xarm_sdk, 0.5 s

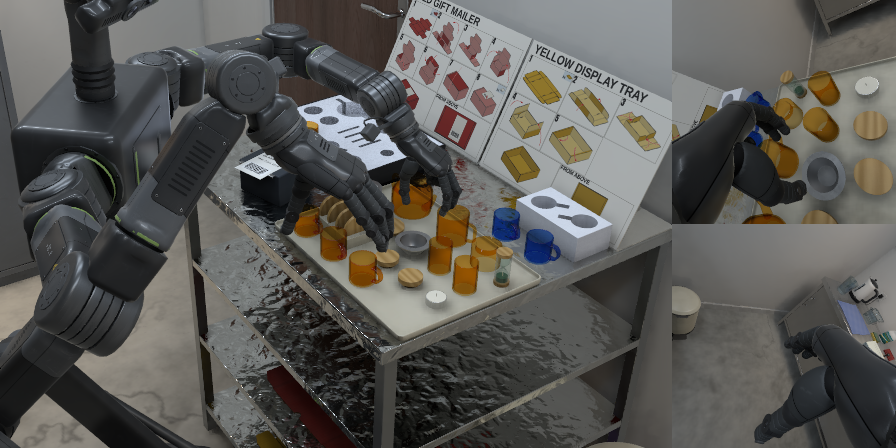R 429 -357 415, 0 0 -100, 100 0 0, 96, tips 15 -12 123, 21 106 124, 4 106 125, -13 107 122, -28 104 102. L 530 225 114, -2 0 -100, -96 29 1, 60, tips 15 -9 124, 24 -84 125, 7 -84 125, -10 -40 66, -21 -39 59. Base. Camera 550 -1325 1036, -10 84 -53, 99 12 0
right.set_servo_cartesian([429.5, -357.2, 414.5, 180.0, 0.2, 89.9])
right.set_gripper_position(850)
right.move_thumb(14.9, -12.0, 123.1)
right.move_index(21.1, 105.6, 124.2)
right.move_middle(3.9, 106.3, 125.3)
right.move_ring(-12.6, 106.7, 121.6)
right.move_little(-28.2, 104.4, 102.2)
left.set_servo_cartesian([530.1, 224.6, 114.1, 179.2, -0.3, -107.1])
left.set_gripper_position(533)
left.move_thumb(15.3, -9.0, 124.4)
left.move_index(24.0, -84.2, 125.4)
left.move_middle(6.6, -84.1, 125.4)
left.move_ring(-9.9, -40.1, 66.2)
left.move_little(-21.4, -39.2, 59.3)
base.move(0.0, 0.0, 0.0)

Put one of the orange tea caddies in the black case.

right.set_servo_cartesian([429.8, -358.1, 414.0, 180.0, 0.2, 89.9])
left.set_servo_cartesian([601.5, 121.2, 101.3, 180.0, 0.2, -107.1])
left.set_gripper_position(536)
left.move_thumb(15.4, -8.6, 124.4)
left.move_index(23.9, -84.4, 125.4)
left.move_middle(6.6, -84.3, 125.4)
left.move_ring(-9.9, -40.0, 66.2)
left.move_little(-21.2, -39.3, 59.3)
